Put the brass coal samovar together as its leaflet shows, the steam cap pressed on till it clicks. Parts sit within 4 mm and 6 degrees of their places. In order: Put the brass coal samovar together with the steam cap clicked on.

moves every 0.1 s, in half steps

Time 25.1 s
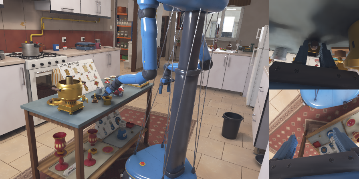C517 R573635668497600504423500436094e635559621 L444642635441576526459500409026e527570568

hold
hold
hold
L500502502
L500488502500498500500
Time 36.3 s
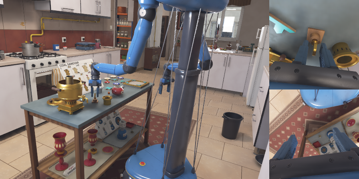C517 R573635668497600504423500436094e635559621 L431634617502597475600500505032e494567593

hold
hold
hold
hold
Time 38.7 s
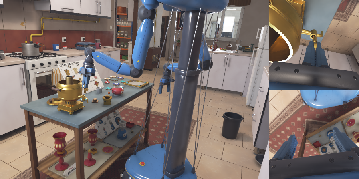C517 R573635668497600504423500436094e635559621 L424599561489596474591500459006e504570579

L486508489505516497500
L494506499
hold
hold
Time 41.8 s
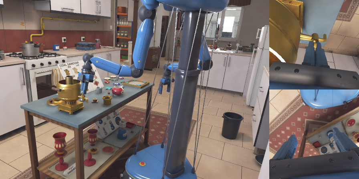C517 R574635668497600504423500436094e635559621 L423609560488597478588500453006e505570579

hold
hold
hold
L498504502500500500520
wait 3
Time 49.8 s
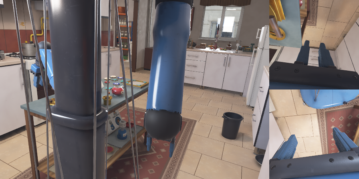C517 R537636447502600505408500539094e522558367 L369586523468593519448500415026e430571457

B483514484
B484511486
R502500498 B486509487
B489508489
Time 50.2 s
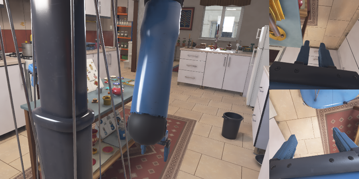C517 R530636438503600505410500544094e512558360 L366586523469593521443500418026e425571455

B491507492
B493506494
B495504496
R502500500 B498502498
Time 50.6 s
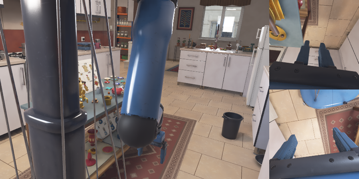C517 R526636435503600504411500546094e507558357 L364586524470593522442500419026e422571454

B499502498
B498505496
B496510493
B495517489
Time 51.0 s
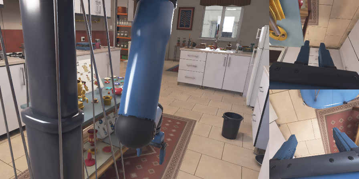C517 R525636435502600504412500547094e503558357 L364586525470593522440500420026e420571454

B493523486
B491528482
B490532479
B489535476
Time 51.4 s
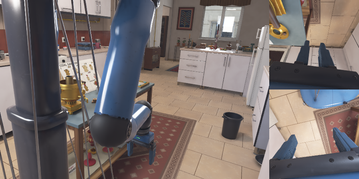C517 R513636434503600504415500552094e488558357 L357586532471593524436500423026e410571459

B488539474
B488542473
B487544472
B486545470
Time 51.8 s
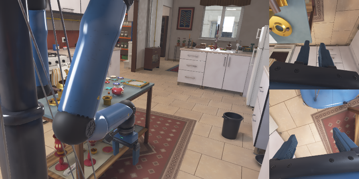C517 R496636433503600504419500559094e465558359 L349586544473593526430500429026e395571467

B486546469
B487546470
B487545471
B487542472
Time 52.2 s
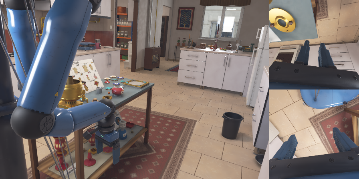C517 R479636434504600504424500565094e439558363 L342586557476593528424500435026e380571477

B488540473
B489537475
B490534478
B491529481
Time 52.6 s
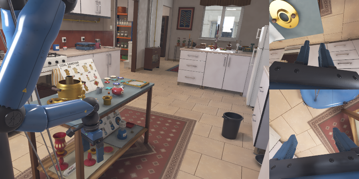C517 R462636436504600503430500572094e418558368 L336586571478593530419500442026e368571487

B492525483
B493519487
B495514491
B498508495
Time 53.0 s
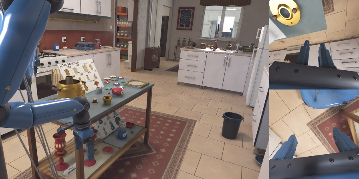C517 R453636438504600503433501575094e407558372 L333586578480593531416500445026e362571492

hold
hold
hold
hold
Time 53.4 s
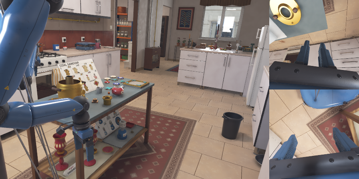C517 R453636438504600503434500575094e407558372 L334586578479593531416500445026e362571493

hold
hold
hold
hold
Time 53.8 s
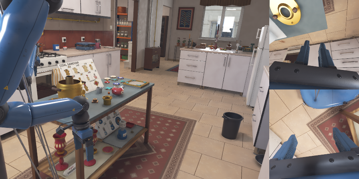C517 R453636438504600503434500575094e407558372 L333586578480593531416500445026e362571493

hold
L503506503500512500505
L507512508500524500500
L510516510500530500500
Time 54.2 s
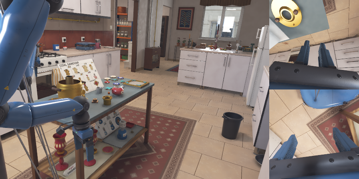C517 R453636438504600503434500575094e407558372 L334587579482593533412500453026e362571492

L512518511500534500500
L512520511500538500500
L512520511500538500500
L512520513500536500500
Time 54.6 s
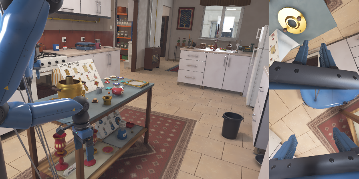C517 R453636438504600503434500575094e407558372 L337592582492593536402500479031e362571491

L514518511500536500500
L512518511500538500500
L512520511498538500500
L512520511498536500500
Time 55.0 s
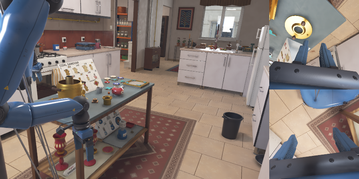C517 R453636438504600503434500575094e407558372 L339596584501593536400500505031e362571493

L512520511500536500500
L512520509500538500500
L512520509500538500500
L512522509500536500500
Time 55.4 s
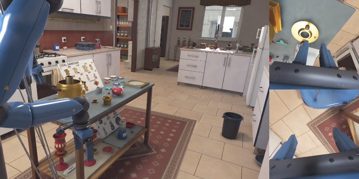C517 R453636438504600503434500575094e407558372 L342601586513593533407500537031e361571495

L510522508500536500500
L510520508500536500500
L510518508500536500500
L512518509500538500500
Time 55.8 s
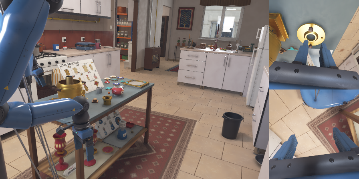C517 R453636438504600503434500575094e407558372 L345606588522593528421500561031e359571499

L510518508500538500500
L510518508500536500500
L510518508500536502500
L510518508500536502500
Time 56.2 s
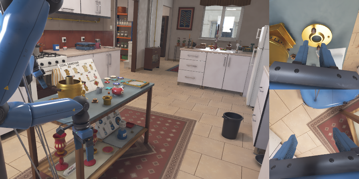C517 R453636438504600503434500575094e407558372 L347610590528594521442500581031e357570504

L511518506498536500500
L509516506500538500500
L509518506500538500500
L509518506500536500500
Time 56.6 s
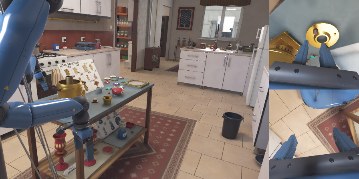C517 R453636438504600503434500575094e407558372 L350614592533594511468500595031e356569510

L508516508500536500500
L509516506500536502500
L509518506500536502500
L507518506500536500500
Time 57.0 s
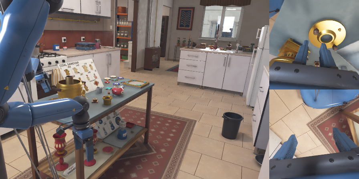C517 R453636438504600503434500575094e407558372 L352619593534594501496500600031e355567516

L507518506500538500500
L507518504500538500500
L505516503500536500500
L505516503500536502500
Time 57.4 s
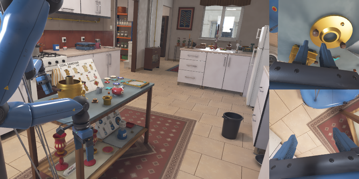C517 R453636438504600503434500575094e407558372 L353623594534594491525500597031e354565522

L505516503502536500500
L502516500502532500500
L500512500500524500500
L500506500500514500500
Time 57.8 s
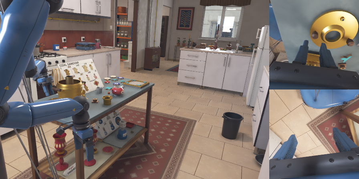C517 R453636438504600503434500575094e407558372 L354626595531594484546500589031e354564527

hold
hold
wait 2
L500498498
L501496496
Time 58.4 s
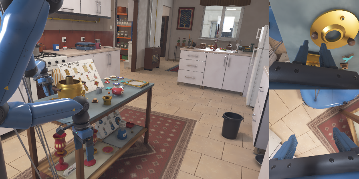C517 R453636438504600503434500575094e407558372 L354626594530594483549500587031e354564527

hold
hold
L502528500
L504556501
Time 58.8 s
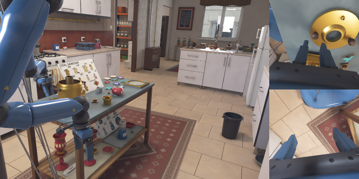C517 R453636438504600503434500575094e407558372 L354627594530594483549500587031e354564527

L504560499
L505550497500500502500
L503528497
hold
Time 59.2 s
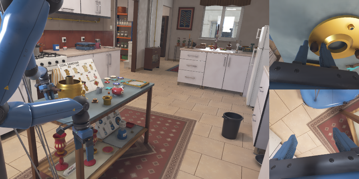C517 R453636438504600503434500575094e407558372 L355639594529594482549501587031e354563529

hold
hold
L500500500500500500478
hold
hold
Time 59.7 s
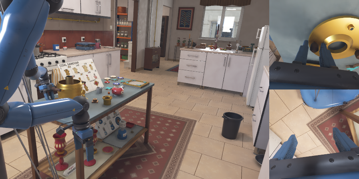C517 R453636438504600503434500575094e407558372 L355639594529594483549501587031e354563528

hold
hold
hold
L500496500500498500500
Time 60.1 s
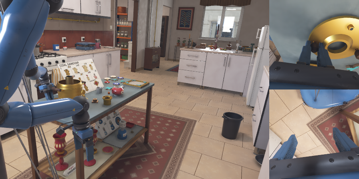C517 R453636438504600503434500575094e407558372 L355639594529594483549501587020e354563529

L500480500500496500500
L502462500500492498500
L504450501500480498500
L505444503500470498500
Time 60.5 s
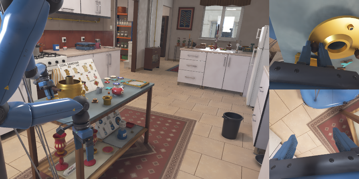C517 R453636438504600503434500575094e407558372 L355631594531594486538501592020e354564526

L509440506501464496500
L513438507499464496500
L517436508499464496500
L522434511501464496500
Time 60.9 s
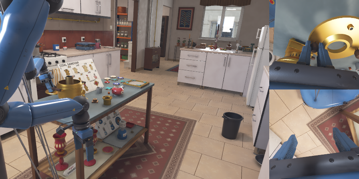C517 R453636438504600503434500575094e407558372 L359617596536593495511501599020e355566521

L526430512501464494500
L530426515501462494500
L535424518501462494500
L538422523501464494500
